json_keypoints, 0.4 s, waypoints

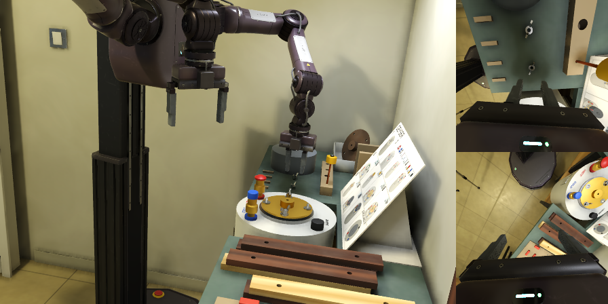R 323 -279 1158, 0 -1 -100, 58 82 -1, 110. L 413 238 899, 0 -1 -100, 100 9 0, 37. Base. Camera 833 -1193 1430, -40 86 -31, 90 44 6
{"right": {"points": [322.6, -278.5, 1278.2, 285.1, -332.4, 1158.5, 360.2, -226.3, 1157.8]}, "left": {"points": [412.8, 238.5, 1019.4, 441.8, 240.3, 899.5, 384.5, 235.1, 899.3]}, "base": [0.0, 0.0, 0.000]}

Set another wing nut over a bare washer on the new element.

{"right": {"points": [322.7, -278.7, 1278.2, 285.7, -332.3, 1158.2, 359.9, -225.6, 1158.1]}, "left": {"points": [409.9, 255.6, 990.2, 437.6, 262.3, 870.1, 381.9, 248.4, 870.3]}, "base": [0.0, 0.1, 0.000]}
